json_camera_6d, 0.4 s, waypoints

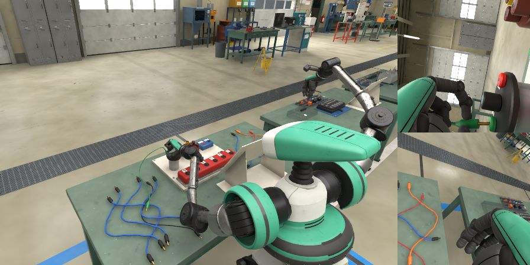R 585 -200 1352, -4 87 49, -6 -49 87, 27, tips 15 26 124, 21 68 126, 4 68 125, -12 69 122, -28 71 109. L -184 110 1398, -81 42 41, 14 82 -56, 0, tips 15 -35 107, 26 -53 108, 6 -45 62, -10 -43 56, -22 -42 51. Base. Camera 917, 4 -88 -48
{"right": {"position": [0.585, -0.200, 1.352], "rotation": [-0.997, -0.010, -0.072, -0.058, -0.491, 0.869], "gripper": 0.027, "thumb": [0.015, 0.026, 0.124], "index": [0.021, 0.068, 0.126], "middle": [0.004, 0.068, 0.125], "ring": [-0.012, 0.069, 0.122], "little": [-0.028, 0.071, 0.109]}, "left": {"position": [-0.184, 0.110, 1.398], "rotation": [0.573, 0.393, 0.719, 0.143, 0.816, -0.560], "gripper": 0.000, "thumb": [0.015, -0.035, 0.107], "index": [0.026, -0.053, 0.108], "middle": [0.006, -0.045, 0.062], "ring": [-0.010, -0.043, 0.056], "little": [-0.022, -0.042, 0.051]}, "base": [0.000, 0.000, 0.000]}

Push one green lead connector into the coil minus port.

{"right": {"position": [0.584, -0.200, 1.352], "rotation": [-0.998, -0.010, -0.069, -0.056, -0.494, 0.868], "gripper": 0.028, "thumb": [0.015, 0.026, 0.124], "index": [0.021, 0.068, 0.126], "middle": [0.004, 0.068, 0.125], "ring": [-0.012, 0.070, 0.122], "little": [-0.027, 0.071, 0.109]}, "left": {"position": [-0.184, 0.110, 1.397], "rotation": [0.572, 0.393, 0.720, 0.143, 0.816, -0.560], "gripper": 0.000, "thumb": [0.020, -0.047, 0.099], "index": [0.021, -0.045, 0.102], "middle": [0.006, -0.045, 0.062], "ring": [-0.010, -0.042, 0.056], "little": [-0.022, -0.042, 0.051]}, "base": [0.000, 0.000, 0.000]}
